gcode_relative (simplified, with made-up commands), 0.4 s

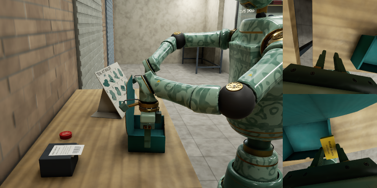R 494 -118 127, -1 -1 -100, 9 -100 1, 39. L 500 260 125, 2 1 -100, 0 -100 -1, 26. Base. Camera 476 1043 525, 6 -96 -27, -100 -6 0

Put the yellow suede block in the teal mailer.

T1 G91 G1 X-8.2 Y88.5 Z2.8 A-0.3 B0.1 C-5.9 S32.9
